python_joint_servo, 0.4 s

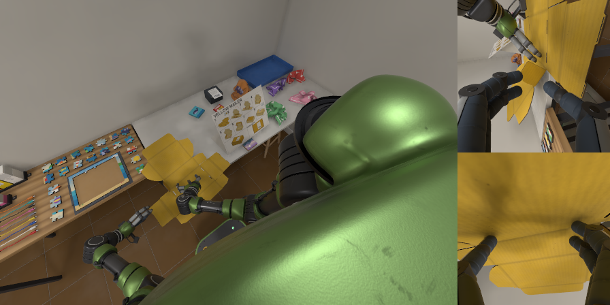R joints -45 0 75 -56 -83 -14, 495 -30 21, 73 5 -68, 0 100 7, 101, tips 0 -60 145, 12 58 146, -12 57 147. L joints 31 -2 80 37 -84 -117, 446 211 76, 25 -94 -23, 10 27 -96, 28, tips 0 22 144, 12 -23 146, -12 -23 146. Torso joints 716. Base. Camera 84 -39 925, 41 -30 -86, -59 -80 0
right.servo_j([-0.783, -0.008, 1.318, -0.980, -1.454, -0.251])
right.gripper.move(0.101)
right.move_thumb(0.000, -0.060, 0.145)
right.move_index(0.012, 0.058, 0.146)
right.move_middle(-0.012, 0.057, 0.147)
left.servo_j([0.537, -0.030, 1.397, 0.651, -1.470, -2.047])
left.gripper.move(0.028)
left.move_thumb(0.000, 0.022, 0.144)
left.move_index(0.012, -0.023, 0.146)
left.move_middle(-0.012, -0.023, 0.146)
torso.move(0.716)
base.move(0.000, 0.000, 0.000)

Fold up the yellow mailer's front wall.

right.servo_j([-0.785, 0.004, 1.282, -0.985, -1.455, -0.248])
right.gripper.move(0.099)
right.move_thumb(0.000, -0.059, 0.146)
right.move_index(0.012, 0.057, 0.147)
left.servo_j([0.778, -0.089, 1.280, 0.723, -1.555, -2.123])
left.gripper.move(0.017)
left.move_thumb(0.000, 0.013, 0.143)
left.move_index(0.012, -0.015, 0.145)
left.move_middle(-0.012, -0.015, 0.145)
